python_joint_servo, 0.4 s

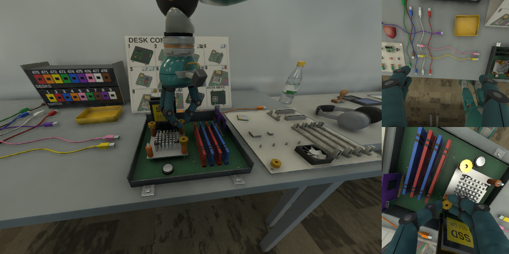R joints 96 36 -84 87 89 -78 -45, 485 -31 72, 1 0 -100, -44 90 0, 8, tips 0 -13 145, 12 12 146, -12 13 146. L joints 98 77 -62 80 -81 107 -62, 511 371 313, 0 1 -100, 0 -100 -1, 126, tips 0 75 145, 12 -74 147, -12 -74 147. Torso joints 467. Base. Head -8 33. Camera 196 -13 236, 83 -12 -54, -14 -99 0
right.servo_j([1.673, 0.623, -1.459, 1.518, 1.556, -1.363, -0.784])
right.gripper.move(0.008)
right.move_thumb(0.000, -0.013, 0.145)
right.move_index(0.012, 0.012, 0.146)
right.move_middle(-0.012, 0.013, 0.146)
left.servo_j([1.718, 1.337, -1.086, 1.390, -1.407, 1.869, -1.090])
left.gripper.move(0.126)
left.move_thumb(0.000, 0.075, 0.145)
left.move_index(0.012, -0.074, 0.147)
left.move_middle(-0.012, -0.074, 0.147)
torso.move(0.467)
base.move(0.000, 0.000, 0.000)
head.move(-0.141, 0.575)

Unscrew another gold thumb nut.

right.servo_j([1.683, 0.622, -1.463, 1.515, 1.564, -1.360, -1.659])
right.gripper.move(0.000)
right.move_thumb(0.000, -0.002, 0.140)
right.move_index(0.012, 0.002, 0.142)
right.move_middle(-0.012, 0.005, 0.143)
left.servo_j([1.720, 1.340, -1.084, 1.393, -1.406, 1.870, -1.088])
